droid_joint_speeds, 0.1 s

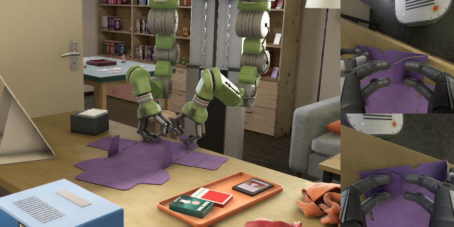R joints -6 -25 47 92 148 140 55, 404 -73 774, 3 36 -93, 7 93 36, 23, tips 18 -19 131, 18 20 130, -18 20 131, -18 -20 131. L joints -10 -21 50 87 148 145 49, 411 34 796, -3 -41 -91, 6 91 -41, 24, tips 18 20 131, 18 -20 131, -18 -20 131, -18 21 133. Torso joints 624. Base. Camera 1928 592 1283, -90 -36 -24, -38 92 2

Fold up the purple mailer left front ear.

[0.00, 0.00, 0.00, 0.00, 0.00, 0.00, 0.00, 0.79, 0.000, 0.000, 0.000, 0.000, 0.000, 0.000, 0.000, 0.000, 0.000, 0.000, 0.000, 0.000, -0.21, 0.09, -0.25, 0.01, 0.08, -0.38, 0.34, 0.81, 0.000, 0.000, 0.000, 0.000, 0.000, 0.000, 0.000, 0.000, 0.000, 0.000, 0.000, 0.000, 0.000, 0.000, 0.000, 0.00]
